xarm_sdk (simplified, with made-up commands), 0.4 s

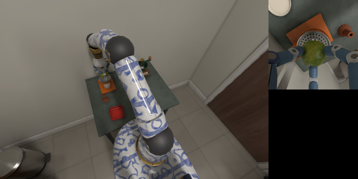R 623 81 168, 0 0 -100, -48 88 0, 41, tips 0 -28 146, 25 15 145, -24 14 146. Base. Head -24 55. Camera 6 121 781, 52 -24 -82, -41 -91 0
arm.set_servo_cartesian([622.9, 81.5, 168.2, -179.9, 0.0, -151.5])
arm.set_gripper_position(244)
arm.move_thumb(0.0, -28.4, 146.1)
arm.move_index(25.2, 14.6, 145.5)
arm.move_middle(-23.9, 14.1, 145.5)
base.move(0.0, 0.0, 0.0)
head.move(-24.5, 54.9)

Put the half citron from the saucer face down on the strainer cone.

arm.set_servo_cartesian([624.7, 86.2, 152.6, -179.8, 0.6, -151.5])
arm.set_gripper_position(155)
arm.move_thumb(0.0, -22.4, 144.1)
arm.move_index(17.1, 9.6, 143.5)
arm.move_middle(-16.9, 9.1, 143.5)
head.move(-24.3, 54.8)
